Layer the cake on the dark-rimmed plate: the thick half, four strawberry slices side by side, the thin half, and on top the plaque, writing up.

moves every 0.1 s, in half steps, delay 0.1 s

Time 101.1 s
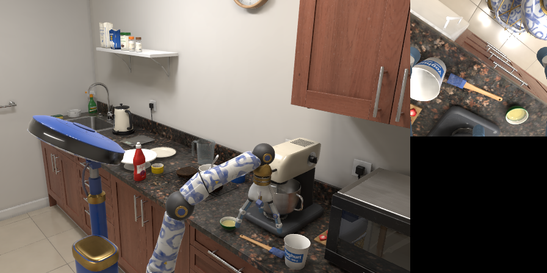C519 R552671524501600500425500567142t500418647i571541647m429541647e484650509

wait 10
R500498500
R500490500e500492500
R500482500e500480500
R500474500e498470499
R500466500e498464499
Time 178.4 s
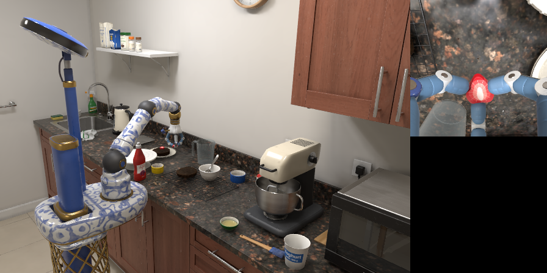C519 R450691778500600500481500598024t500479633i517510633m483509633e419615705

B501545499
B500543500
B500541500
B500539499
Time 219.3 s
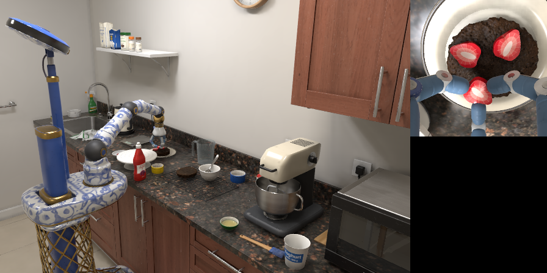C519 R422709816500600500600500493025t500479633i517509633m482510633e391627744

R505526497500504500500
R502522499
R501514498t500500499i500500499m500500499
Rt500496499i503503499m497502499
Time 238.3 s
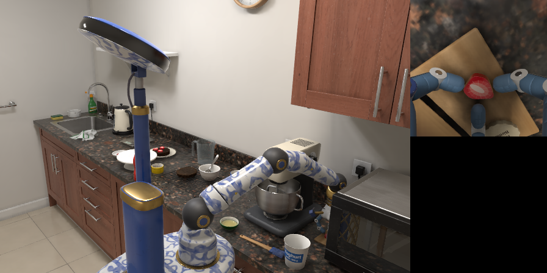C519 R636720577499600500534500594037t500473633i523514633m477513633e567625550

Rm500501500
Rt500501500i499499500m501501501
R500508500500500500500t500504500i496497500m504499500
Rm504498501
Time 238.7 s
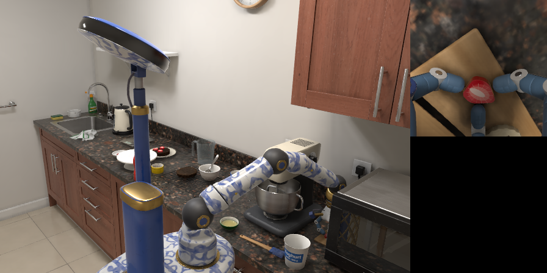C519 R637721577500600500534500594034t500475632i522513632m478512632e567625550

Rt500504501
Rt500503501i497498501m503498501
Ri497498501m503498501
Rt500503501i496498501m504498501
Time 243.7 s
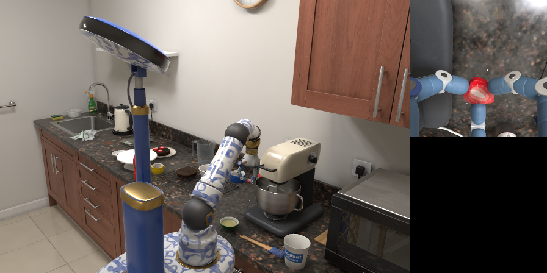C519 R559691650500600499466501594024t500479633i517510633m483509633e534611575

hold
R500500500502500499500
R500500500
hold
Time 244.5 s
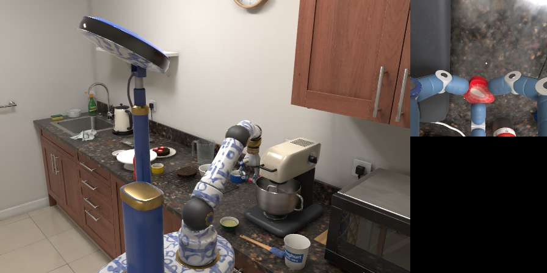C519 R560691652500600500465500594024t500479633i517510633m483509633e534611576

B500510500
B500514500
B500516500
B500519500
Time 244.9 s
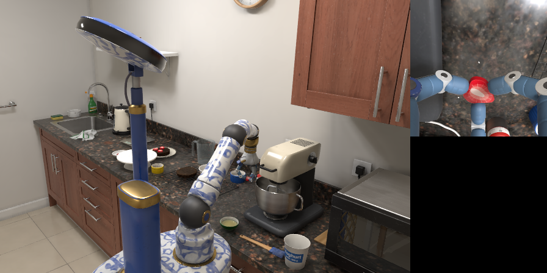C519 R556691656500600500465500594024t500479633i517510633m483509633e530611580

B500522500
B501525500
B501527501
B500530501
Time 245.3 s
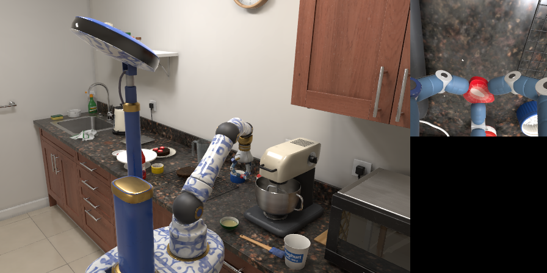C519 R549691664500600500465500594024t500479633i517510633m483509633e523611588

B500533500
B500535500
B500537500
B501539500
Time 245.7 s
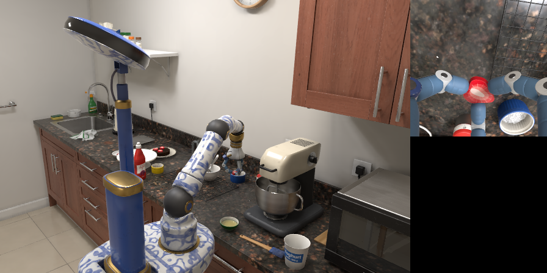C519 R538691675500600500465500594024t500479633i517510633m483509633e513611599

B501541500
B500544500
B500546500
B501547501
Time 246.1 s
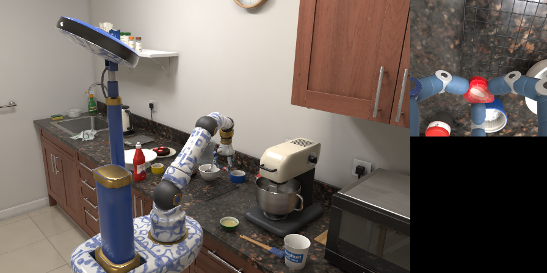C519 R525691689500600500465500594024t500479633i517510633m483509633e500611613

B501548501
B500550500
B500551500
B501553500
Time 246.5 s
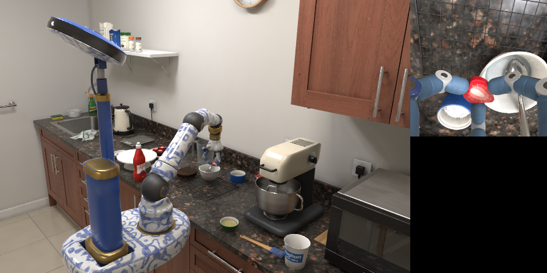C519 R511691705500600500465500594024t500479633i517510633m483509633e485611629

B501554501
B500554501
B500554500
B501555500
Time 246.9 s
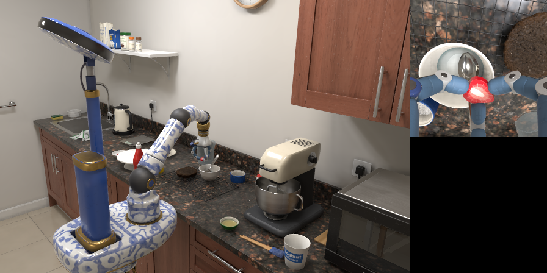C519 R494691723500600500465500594024t500479633i517510633m483509633e469611647

B501556500
B501556501
B500556500
B500556500
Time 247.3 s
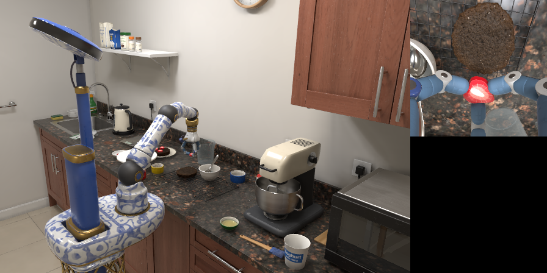C519 R478691741500600500465500594024t500479633i517510633m483509633e452611665

B501555500
B501554501
B500554501
B500554500
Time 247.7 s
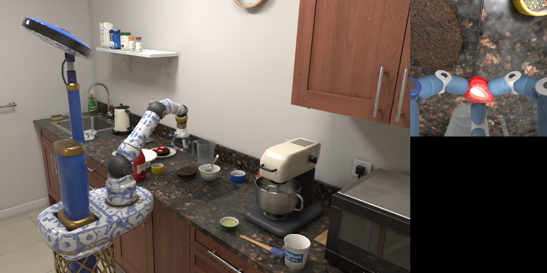C519 R461691758500600500465500594024t500479633i517510633m483509633e436611683

B501553500
B501551500
B501549501
B500548501
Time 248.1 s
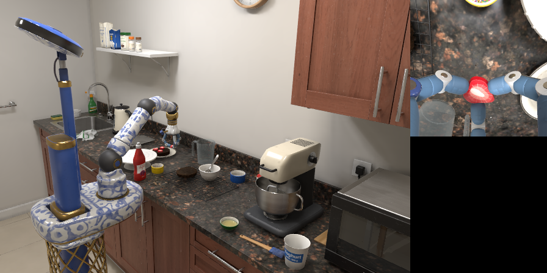C519 R446691775500600500465500594024t500479633i517510633m483509633e421611699

B500547500
B500545500
B501543500
B501542500
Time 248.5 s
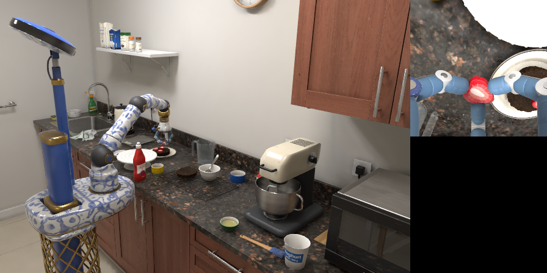C519 R432691790500600500465500594024t500479633i517510633m483509633e407611714

B500540500
B500537501
B500534501
B501532500
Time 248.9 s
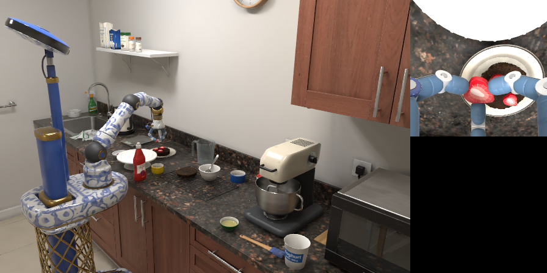C519 R421691802500600500464500593024t500479633i517510633m483509633e396611726

B500530500
B500527500
B500524500
B501522500
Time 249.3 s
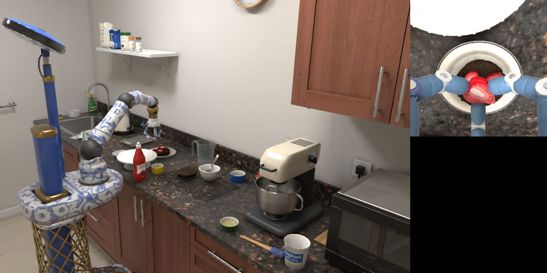C519 R412691811500600500464500593024t500479633i517510633m483509633e387611735

B500519500
B500516500
B500513500
B500510500
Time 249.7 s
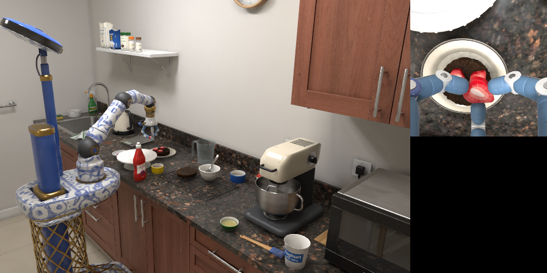C519 R408691816500600500465500593024t500479633i517510633m483509633e383611740

B500507500
hold
B500501500
hold
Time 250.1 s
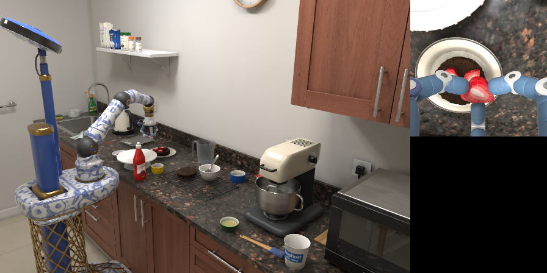C519 R406691817500600500464500593024t500479633i517510633m483509633e381611741

hold
R502502501500506500500
R506504500500512500500
R510506501500524500500
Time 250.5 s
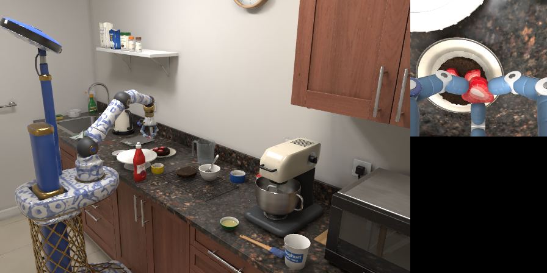C519 R407691817500600500469500595024t500479633i517510633m483509633e381612742

R514508502500534500500
R518512503500540500500
R520514503500544500500
R522514504500546500500
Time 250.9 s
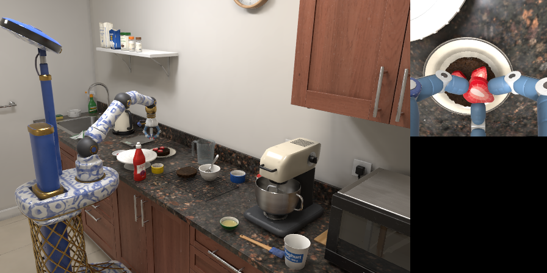C519 R410694818500600500497500600024t500479633i517510633m483509633e382614744

R520512503500546500500
R518512503501546498500
R520512503501546498500
R520514503500546500500
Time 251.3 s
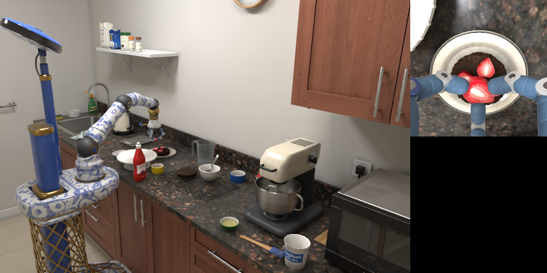C519 R415696819501600500532500595024t500479633i517510633m483509633e382617746

R520514501500546500500
R520512501500546500500
R520512503500544500500
R520514503500544500500
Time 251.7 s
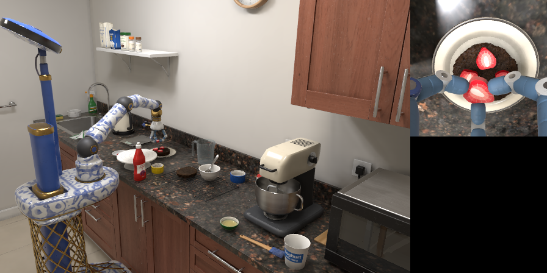C519 R419699820500600500562500578024t500479633i517510633m483509633e383621748

R520514503501546498500
R520514503501546498500
R520512503500546500500
R520512503500546500500
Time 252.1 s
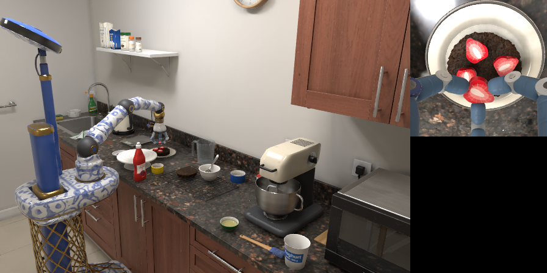C519 R423702820500600500585500552024t500479633i517510633m483509633e384625751

R520512501501544498500
R518514503500544500500
R520514503500546500500
R520514503500546500500
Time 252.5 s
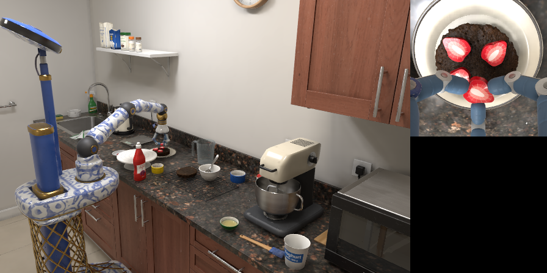C519 R427706821500600500598500520024t500479633i517510633m483509633e386630753

R518512503501546498500
R516514502501542498500
R512514501500536500500
R510518501500524500500
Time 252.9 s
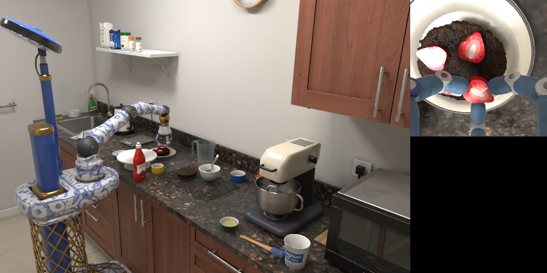C519 R431709822500600500599500488024t500479633i517510633m483509633e387635754

R510522501500512500500
R506524502500506500500
R502522501
R500514500t500499500i500500499m500501500
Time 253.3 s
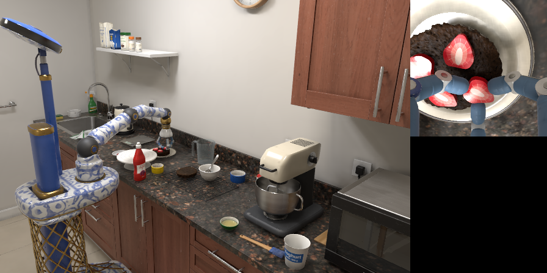C519 R432713822500600500598500482024t500479633i517510633m483509633e388639755

Rt500496500i504502500m496503500
Rt500495500i506503500m494504500
Rt500495500
Rt500497500
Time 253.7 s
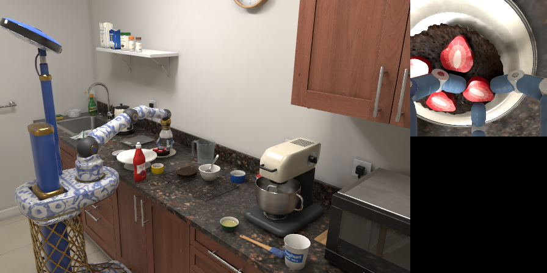C519 R432714822500600500598500482035t500474633i522513633m478513633e388639755

Rt500499500
hold
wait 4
R500486500
R501472496t500498500i502501500m498501500
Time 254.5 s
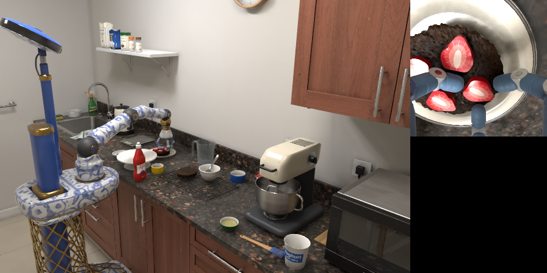C519 R432713822500600500598500482038t500473633i523513633m477513633e388639755

R506460485t500493502i507504503m493504503
R514448471500498500500t500490507i511507510m489507510
R524436449t500485513i512507512m488507512
R532430428500498500500t500484511i515508510m485509510
